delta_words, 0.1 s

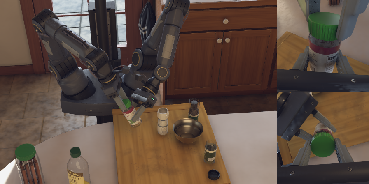R -83 1091 1371, 42 90 -6, -10 -1 -99, 48. L -58 1159 1363, -58 52 -63, -56 31 77, 49. Camera 1303, -1 60 80, 100 2 0

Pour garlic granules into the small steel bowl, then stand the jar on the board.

R left 1 down 1 tipnear 7 ccw 17 tipleft 1 close 10 L down 1 away 1 cw 1 close 10
